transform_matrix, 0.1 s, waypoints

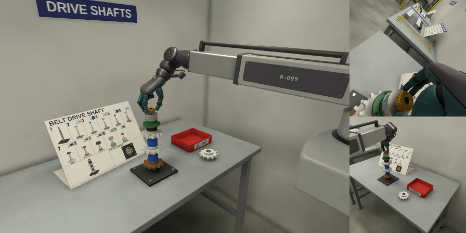R 671 309 306, 10 0 -99, 0 100 0, 40, tips 15 21 122, 23 75 123, 6 75 123, -8 30 71, -18 31 64. Base. Camera -82 680 560, 79 -51 -33, -55 -84 -1
matrix: -0.995 0.001 0.102 0.671 0.001 1.000 0.003 0.309 -0.102 0.003 -0.995 0.306; gripper: 0.040; thumb: 0.015 0.021 0.122; index: 0.023 0.075 0.123; middle: 0.006 0.075 0.123; ring: -0.008 0.030 0.071; little: -0.018 0.031 0.064
base: 0.000 0.000 0.000

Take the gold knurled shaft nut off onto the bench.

matrix: -0.887 0.451 0.105 0.669 0.448 0.893 -0.046 0.310 -0.114 0.006 -0.993 0.306; ring: -0.009 0.031 0.075; little: -0.017 0.032 0.068
